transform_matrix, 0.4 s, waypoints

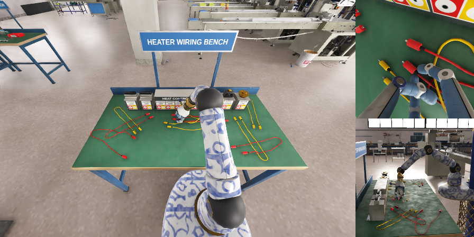R 623 157 17, 9 45 -89, -14 -88 -46, 22, tips 0 29 102, 14 7 146, -12 7 146. Base. Head 0 49. Camera 16 151 711, 66 0 -75, 0 -100 0
matrix: 0.987 -0.137 0.088 0.623 -0.162 -0.876 0.455 0.157 0.015 -0.463 -0.886 0.017; gripper: 0.022; thumb: 0.000 0.029 0.102; index: 0.014 0.007 0.146; middle: -0.012 0.007 0.146
base: 0.000 0.000 0.000
head: 0.000 0.851

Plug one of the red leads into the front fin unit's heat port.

matrix: 0.987 -0.143 0.075 0.623 -0.161 -0.876 0.454 0.157 0.001 -0.460 -0.888 0.011; gripper: 0.000; thumb: 0.000 0.028 0.102; index: 0.003 0.006 0.142; middle: -0.002 0.004 0.141
head: 0.010 0.854
